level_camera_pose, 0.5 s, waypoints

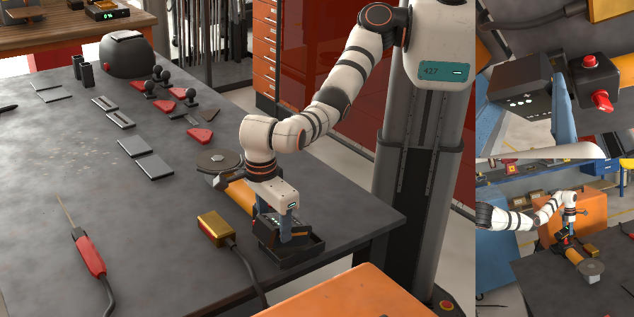R 48 677 933, 7 100 5, -52 -1 85, 72. Camera 776, -1 50 87, 100 2 0
R512669483507600505448499585072

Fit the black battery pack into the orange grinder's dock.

R512674487508600503447501585062
